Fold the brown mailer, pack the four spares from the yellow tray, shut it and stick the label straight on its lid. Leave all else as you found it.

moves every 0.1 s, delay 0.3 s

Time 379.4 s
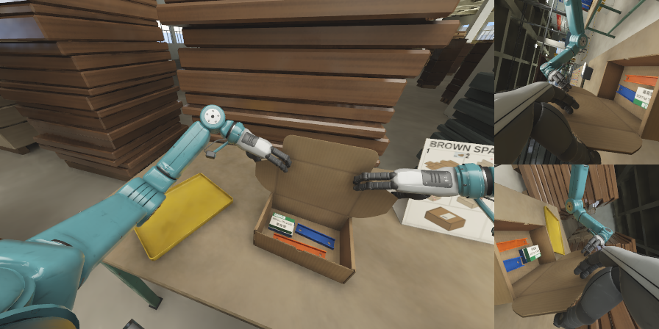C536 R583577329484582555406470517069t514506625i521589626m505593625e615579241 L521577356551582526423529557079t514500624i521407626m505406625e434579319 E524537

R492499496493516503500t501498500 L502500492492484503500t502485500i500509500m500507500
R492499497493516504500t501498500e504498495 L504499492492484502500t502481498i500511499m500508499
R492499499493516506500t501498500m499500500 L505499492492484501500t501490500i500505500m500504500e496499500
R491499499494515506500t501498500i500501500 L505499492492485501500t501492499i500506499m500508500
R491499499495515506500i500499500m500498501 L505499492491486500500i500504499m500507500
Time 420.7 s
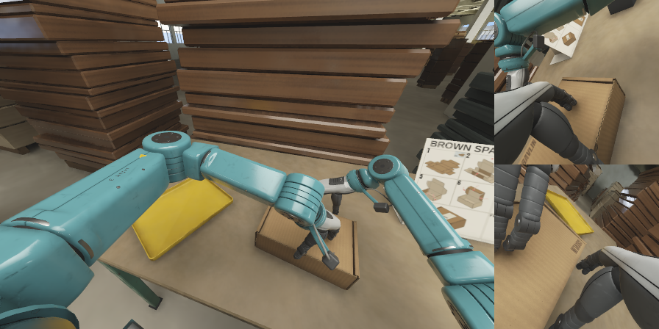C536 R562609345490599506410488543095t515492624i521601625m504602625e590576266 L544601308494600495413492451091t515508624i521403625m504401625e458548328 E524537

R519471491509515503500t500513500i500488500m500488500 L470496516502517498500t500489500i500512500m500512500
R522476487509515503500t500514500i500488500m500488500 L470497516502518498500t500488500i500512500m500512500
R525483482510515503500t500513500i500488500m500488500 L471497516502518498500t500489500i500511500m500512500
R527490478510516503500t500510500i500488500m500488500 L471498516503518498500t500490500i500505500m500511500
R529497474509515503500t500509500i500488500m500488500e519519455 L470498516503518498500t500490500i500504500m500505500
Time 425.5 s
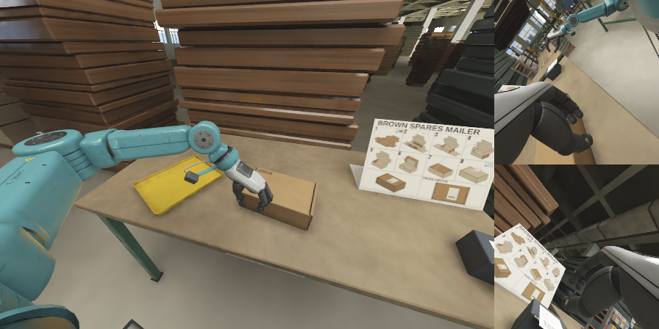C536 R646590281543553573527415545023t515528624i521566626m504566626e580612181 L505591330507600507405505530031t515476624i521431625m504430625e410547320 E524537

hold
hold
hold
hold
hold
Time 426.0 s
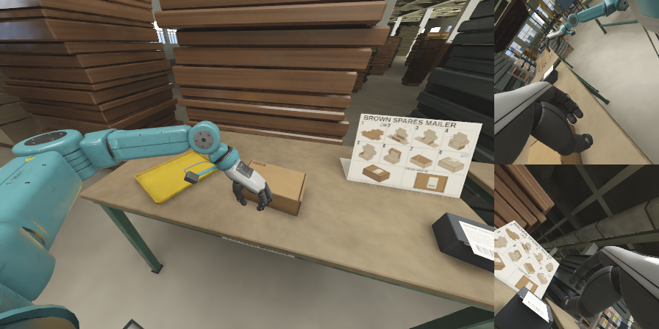C536 R646590281543553573527415546023t515528624i521566626m504566626e580611181 L505591329507600507405505530031t515476624i521431625m504430625e410547319 E524537

hold
hold
E494501
E474504
E443509
E411513
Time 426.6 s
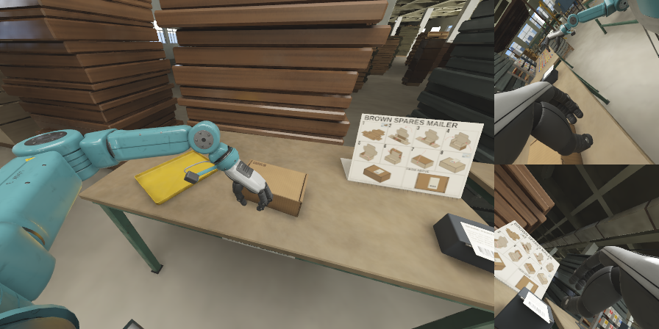C536 R646590282543553573527415546023t515528624i521566626m504566626e580611181 L504591329507600507405505530031t515476624i521431625m504430625e410547319 E524537

E391516
E388517
E404515
E435510
hold
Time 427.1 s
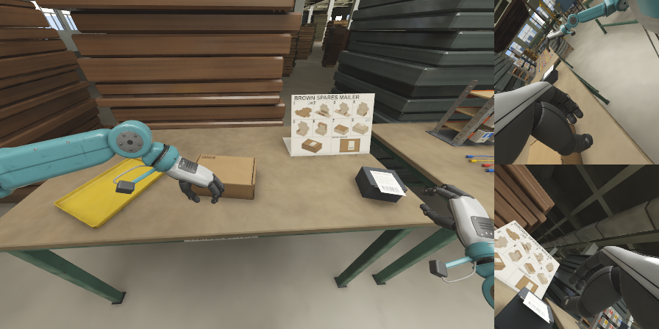C540 R610589339506553585504415553023t515528624i521566626m504566626e594610221 L461590321503600509401505485031t515476624i521431625m504430625e381545270 E498540

hold
hold
hold
hold
hold
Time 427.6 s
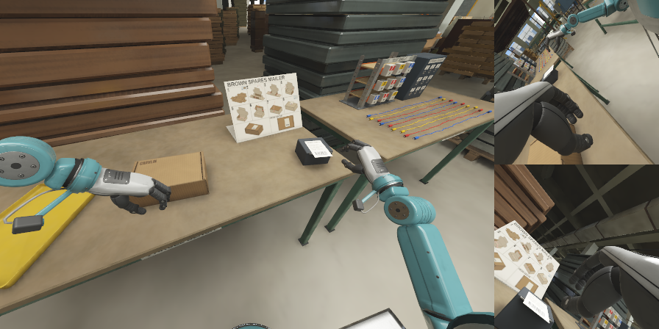C542 R583588361487553584492415552023t515528624i521566626m504566626e594610242 L442589309501600510407505463031t515476624i521431625m504430625e375545242 E485542

R498516509
R497533518
R496538523
R496534524
R497526523
R498518520500501499500
R498509512
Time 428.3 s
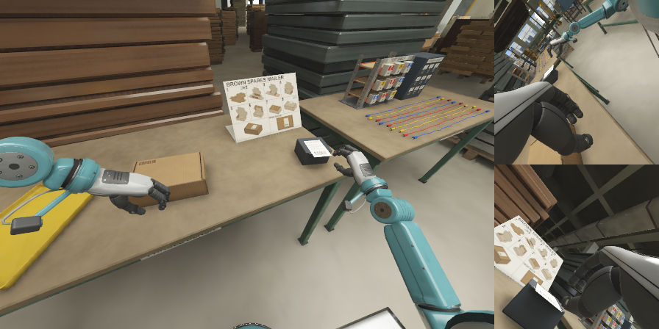C542 R581601369487553584492415552023t515528624i521566626m504566626e597609247 L442589309501600510407505463031t515476624i521431625m504430625e375545242 E485542

hold
hold
hold
R499500509
R498500517
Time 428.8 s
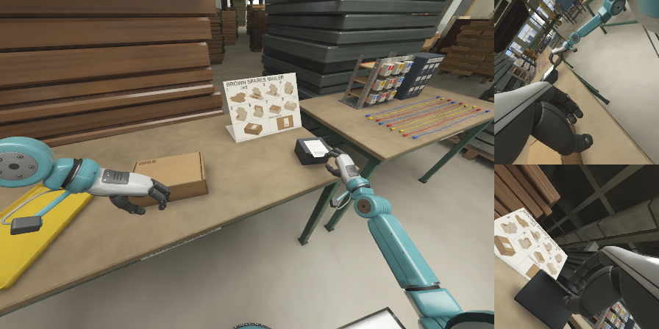C542 R580607375488553584492415552023t515528624i521566626m504566626e597608252 L442589309501600510407505463031t515476624i521431625m504430625e375545242 E485542

R498500521
R497501519
R498500516
R499500512
hold
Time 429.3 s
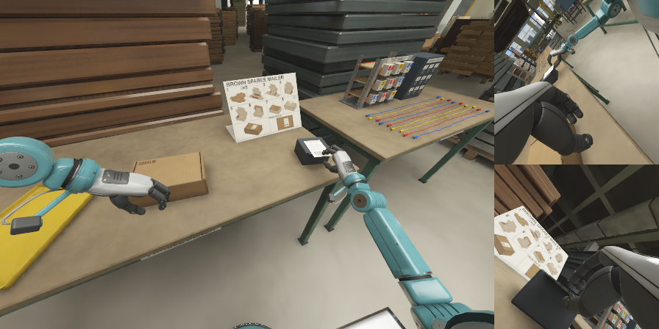C542 R579607382488553584492415552023t515528624i521566626m504566626e596608259 L442589309501600510407505463031t515476624i521431625m504430625e375545242 E485542

hold
R499500500
Rt500505500i500495500m500494500
hold
Ri500494500m500494500
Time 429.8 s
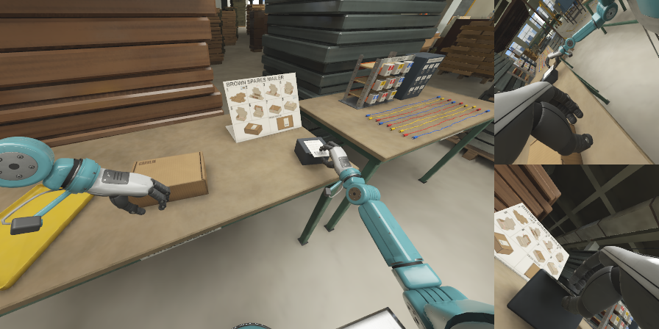C542 R579607386488553584492415552023t515528624i521566626m504566626e596607263 L442589309501600510407505463031t515476624i521431625m504430625e375545242 E485542

Rt500504500i500494500m500494500
Rt500504500i500494500m500494500
Ri500494499m500494499
Rt500504500i500494499m500494499
Rt500504500i500495500
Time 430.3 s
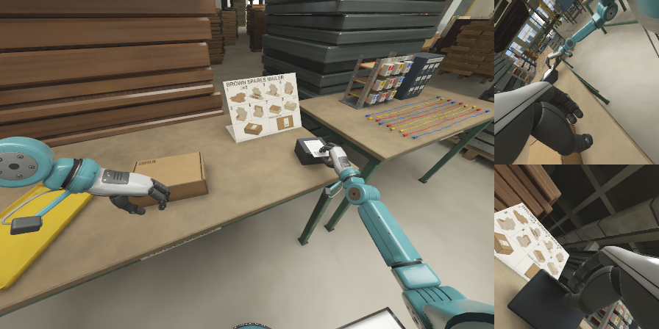C542 R579607386488553584492415552010t515534624i521559626m504558626e596607263 L442589309501600510407505463031t515476624i521431625m504430625e375545242 E485542

Rt500501500i500497500m500499500
Rt500506498i499498499m500498499
Rt501511496i499495497m500497498
Rt501516494i499492496m500495497
R500499499t501513495
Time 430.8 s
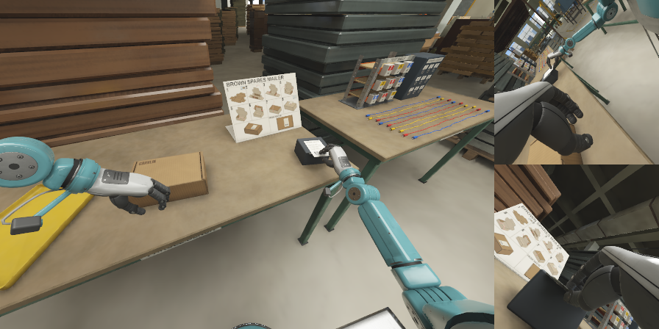C542 R579607386488553584492415552002t515536625i521553626m504553626e596607263 L442589309501600510407505463031t515476624i521431625m504430625e375545242 E485542

R501495498t501512496i499490496m501493497
R501489495
R501482490
R502478485
R503478484
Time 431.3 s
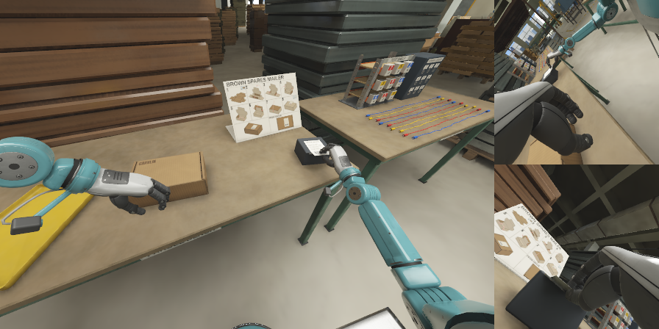C542 R579606386488553584492415552000t515541623i520552625m504553625e595608262 L442589309501600510407505463031t515476624i521431625m504430625e375545241 E485542

R503477483
R502476483
R501475485
R501474487
R502473489e496502501
